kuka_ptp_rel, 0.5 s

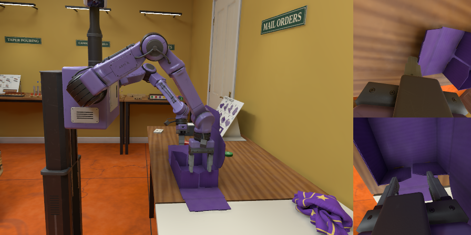R joints 129 2 11 98 -8 -38 -66, 506 -186 890, 0 0 -100, 99 12 0, 66. L joints 112 53 37 108 -60 -47 56, 460 229 852, 3 -29 -96, 11 -95 29, 0. Torso joints 787. Base. Camera 341 -1230 1306, 6 98 -19, 100 -5 4

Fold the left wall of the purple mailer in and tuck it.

R: PTP_REL {A1 -0.03, A2 -0.02, A3 -0.01, A4 0.01, A5 -0.02, A6 0.05, A7 0.00}
R: GRIP(66.1)
L: PTP_REL {A1 7.27, A2 -12.96, A3 4.27, A4 1.32, A5 6.17, A6 -5.73, A7 14.57}
L: GRIP(0.1)
